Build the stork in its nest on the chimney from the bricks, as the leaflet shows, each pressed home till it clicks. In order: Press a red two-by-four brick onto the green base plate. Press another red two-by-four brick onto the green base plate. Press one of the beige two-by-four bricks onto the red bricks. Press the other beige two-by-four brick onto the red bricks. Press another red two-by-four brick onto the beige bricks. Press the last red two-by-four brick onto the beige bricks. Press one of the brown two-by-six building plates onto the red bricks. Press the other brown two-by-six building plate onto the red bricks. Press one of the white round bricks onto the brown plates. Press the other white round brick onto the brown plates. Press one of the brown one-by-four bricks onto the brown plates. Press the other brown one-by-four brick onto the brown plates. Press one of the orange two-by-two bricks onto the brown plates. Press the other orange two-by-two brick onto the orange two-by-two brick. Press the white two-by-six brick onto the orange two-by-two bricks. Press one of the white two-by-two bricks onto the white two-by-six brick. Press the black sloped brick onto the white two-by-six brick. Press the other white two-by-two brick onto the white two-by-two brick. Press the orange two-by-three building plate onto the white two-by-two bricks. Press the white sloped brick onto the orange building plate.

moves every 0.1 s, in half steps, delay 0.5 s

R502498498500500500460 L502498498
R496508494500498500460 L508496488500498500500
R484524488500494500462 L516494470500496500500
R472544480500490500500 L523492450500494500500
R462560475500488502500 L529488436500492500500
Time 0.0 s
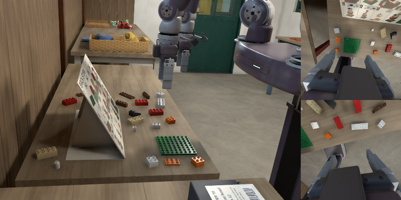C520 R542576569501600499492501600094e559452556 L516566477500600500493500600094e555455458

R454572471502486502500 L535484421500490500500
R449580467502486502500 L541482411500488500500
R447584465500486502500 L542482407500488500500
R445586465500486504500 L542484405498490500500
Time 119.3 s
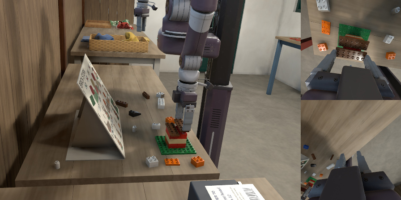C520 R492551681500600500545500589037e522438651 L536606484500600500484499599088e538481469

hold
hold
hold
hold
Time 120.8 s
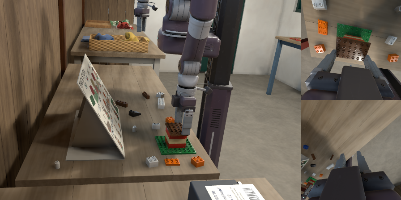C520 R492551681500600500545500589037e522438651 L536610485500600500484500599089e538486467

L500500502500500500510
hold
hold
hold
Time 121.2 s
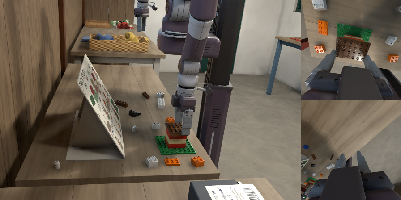C520 R492550681500600500545500589037e522439651 L536610485500600500484500599089e538486468

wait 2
L496484500
L490466500
L474456498
L454454501500504500500
L432468499500524500500
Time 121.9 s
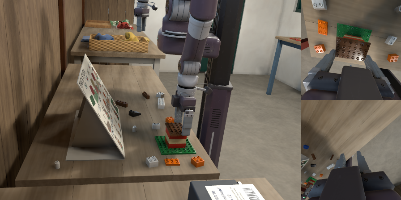C520 R492551681500600500545500589037e522438651 L536610485500600500484500599094e538486468

L418484497500548500500
L412496497500570500500
L412506497500584502500
L422508499500576502500
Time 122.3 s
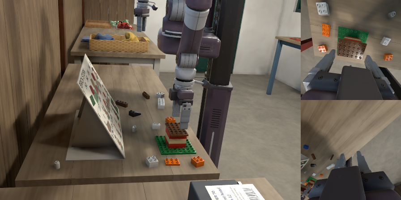C520 R492550681500600500545500589037e522438651 L530601485500600500486500599094e530476470

L434506499500560502500
L454504499500534502500
L472504500
L488502500
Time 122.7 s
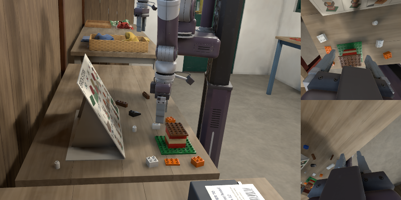C520 R492551681500600500545500589037e522438651 L512600484501600500533500594094e508474474

hold
hold
hold
hold
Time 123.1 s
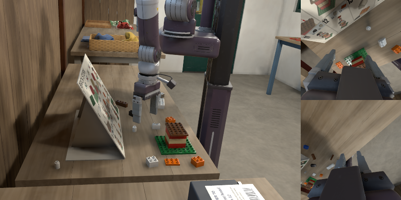C520 R491551681500600500545500589037e522438651 L502601484501600500558500581094e499475478

hold
B499503499
B496512497
B492525494
B488537492
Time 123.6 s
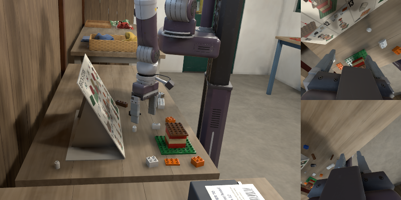C520 R492551681500600500545500589037e522438651 L501602484500600500558500581094e498475478

B485547490
B484554488
B483558486
B482558486
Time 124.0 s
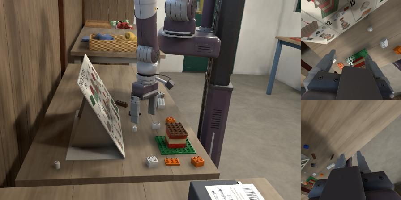C520 R493551677500600499546501589037e524438645 L501601480500600499559501581094e498475473

B483553488
B485547489
B488539491
B492527494
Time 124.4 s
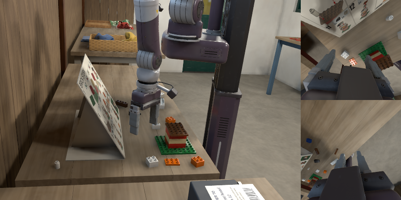C520 R501550654500600500549500587037e530438623 L501602457500600500562500579094e498475451

B496514497
hold
hold
hold
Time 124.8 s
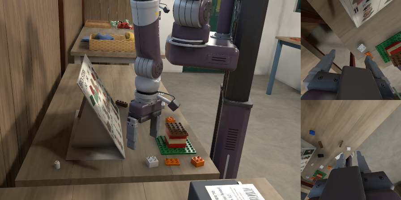C520 R507550635500600500552500586037e534438606 L501602438500600500564500577094e497475435

hold
hold
hold
hold
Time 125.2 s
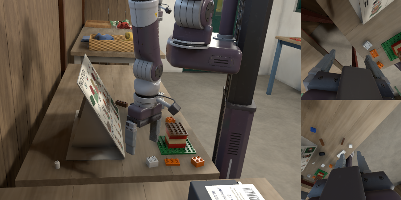C520 R508551631500600500552500585037e536439599 L500601434500600500565500576094e497475429

hold
L484496492500500500460
L466496479500500500460
L449494465500500500460
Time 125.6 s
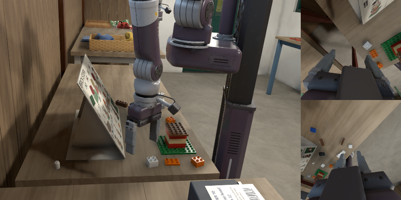C520 R508550630500600500552500585037e536438598 L500602434500600500565500576094e497475428

L437492457500500500476
L427492453
L419494449
L413498457
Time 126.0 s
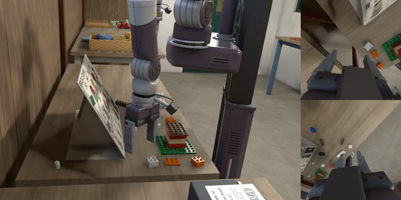C520 R508551631500600500552500585037e536438598 L498601432500600500565500576070e496475429

L406502472
L406512496
L408520518
L415528537
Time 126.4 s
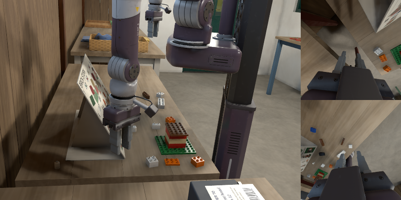C520 R508551631500600500552500585037e536438598 L483600423500600500565500576031e491474431

L423534551
L429536561
L433536563
L445534555
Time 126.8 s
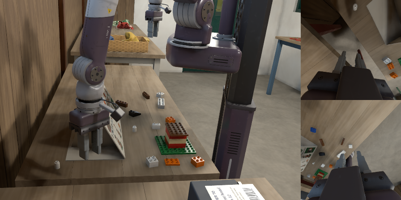C520 R508551631500600500552500585037e536438598 L463602419501600500565499576031e482479435

L457532545
L471526532
L484518518
L494508508
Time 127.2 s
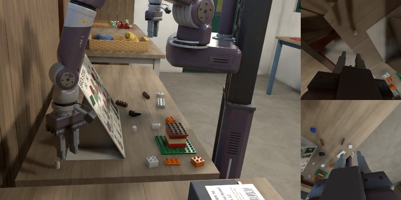C520 R508551631500600500552500585037e536438598 L445609430501600500565499576031e471488444

hold
hold
hold
hold
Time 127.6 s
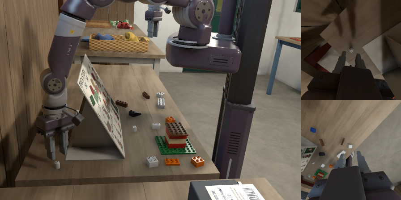C520 R508551631500600500552500585037e536438598 L436616438501600500565500576031e464497452

hold
hold
L504496500
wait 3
L504510500
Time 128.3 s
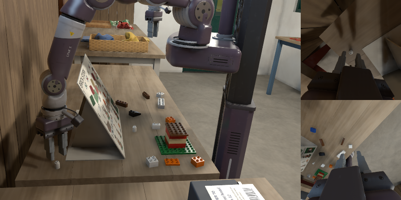C520 R508551631500600500552500585037e536438598 L436617439500600500565500576031e464498452

L506522500
L504530500
L502534500
L502526500
L502512500
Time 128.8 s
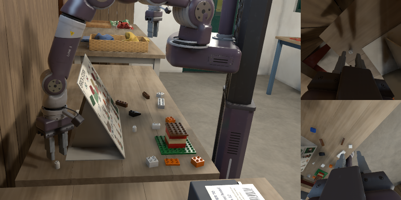C520 R508551631500600500552500585037e536438598 L436617439500600500565500576031e464498452

L502504500
hold
hold
L500496502500500500469
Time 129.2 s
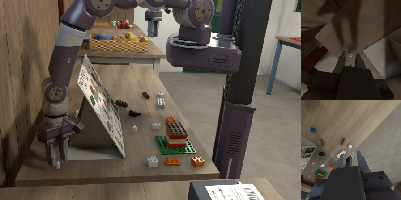C520 R508551631500600500552500585037e536438598 L437624438500600500565500576031e464505451

hold
L502498500
hold
hold
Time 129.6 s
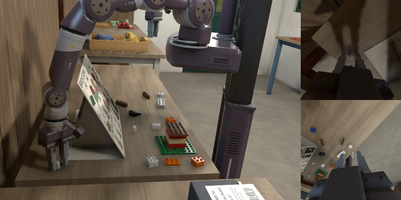C520 R508551631500600500552500585037e536438598 L437625438500600500565500576031e464506451

hold
L514486492
L528472482
L546466471
L561466459500498500500
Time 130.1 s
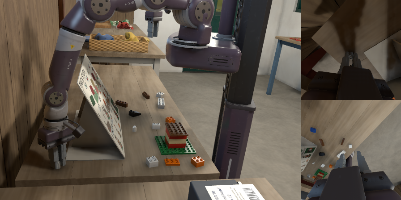C520 R508551631500600500552500585037e536438598 L437625438500600500565500576014e464506451

L575466453500496500500
L585464453500494498500
L591460464500494498500
L594460484500494498500
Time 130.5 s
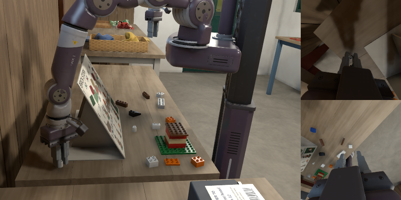C520 R508551631500600500552500585037e536438598 L442621435500600500565500576014e466500448

L590460517500494498500
Re500502500 L587460543500494498500e526448496
L577462563500494498500
L567464573
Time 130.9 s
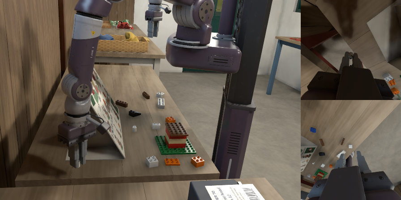C520 R508551631500600500552500585037e536438598 L457614426499600500562500578014e473492440

L557470569502496500500
L547476559502496500500
L533484541
L522490526
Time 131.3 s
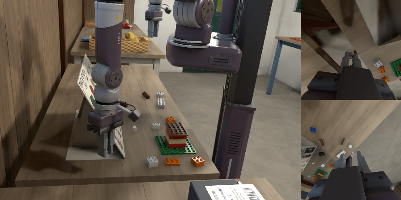C520 R508551631500600500552500585037e536439598 L478604432500600499558501582014e483478437

Le490498498
L502498502
hold
hold
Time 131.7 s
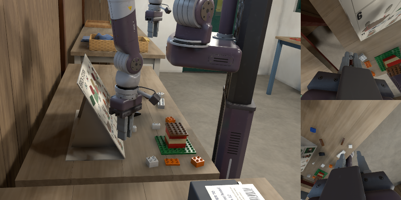C520 R508551631500600500552500585037e536439598 L488600444500600500556501583014e484474440

hold
hold
B498498500
B491492499
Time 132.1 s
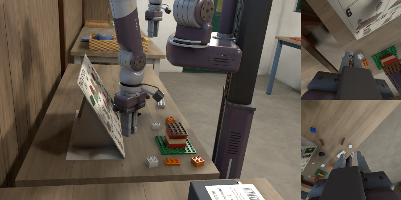C520 R508551631500600500552500585037e536439598 L489599446500600500556500583014e484473441

B482483498
B472474496
B465467495
B460462495
B456458495
B455458495
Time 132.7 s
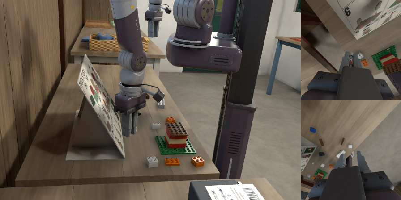C520 R510551632501600500552499585037e541439601 L491599447500600500556499583014e488473444

B456459495
B459462495
B465467495
L500500500 B473475496
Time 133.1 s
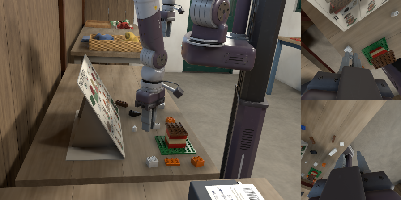C520 R532551645500600500554500584037e562439614 L510599461500600500557500582014e507473457

B481482498
B491491499
hold
hold
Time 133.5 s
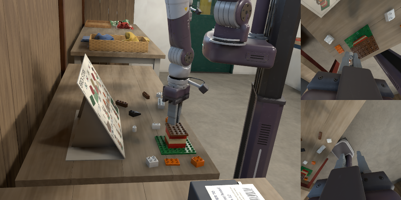C520 R556551659500600500555500584037e584439626 L531599475500600500559500581014e526473471

hold
hold
hold
L504510500
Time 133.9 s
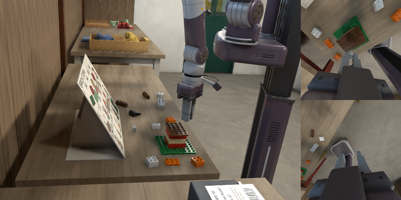C520 R565551664500600500555500583037e591439630 L539599480499600500559501581014e532473475

L504522498
L502522498
L502516498
hold
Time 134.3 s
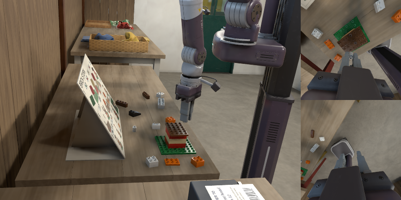C520 R564551663500600500555500583037e590439630 L538599479500600500559500581014e532473474

hold
L502498502
hold
hold
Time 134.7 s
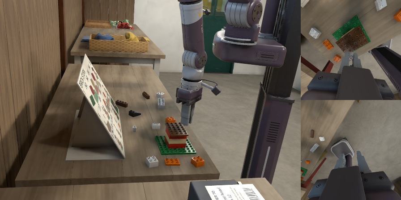C520 R564551663500600500555500583037e590439630 L538603479500600500559500581014e531478473

hold
hold
hold
hold
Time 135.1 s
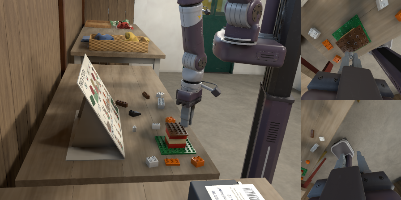C520 R564551663500600500555500583037e590439630 L539604479500600500559500581014e531478473

L502510498
L502518498
L502516498
L502510500
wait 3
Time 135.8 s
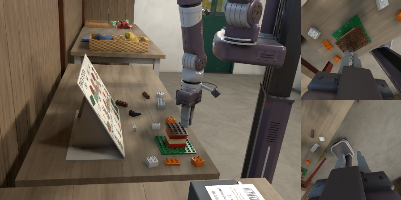C520 R564551663500600500555500583037e590439630 L539605479500600500559500581014e531479472

hold
hold
L500502500
L500502498
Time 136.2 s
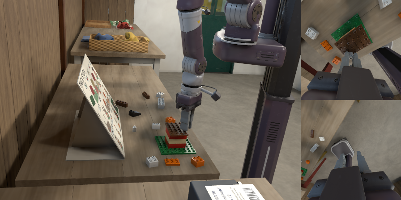C520 R564551663500600500555500583037e590439630 L539607479500600500559500581014e530481472

hold
L498504498
L500508500
L500514500
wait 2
L500512500
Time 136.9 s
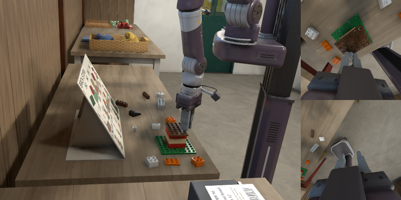C520 R564551663500600500555500583037e590439630 L539607479500600500559500581014e530481471

L500510500
hold
hold
L500504500
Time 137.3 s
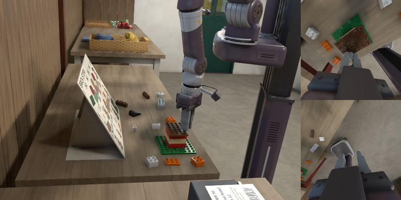C520 R564551664500600500555500583037e590439630 L539607479499600500559501581014e530482471

L500502500
L498500498
L498502498
L498502500
L500502500
L502506500
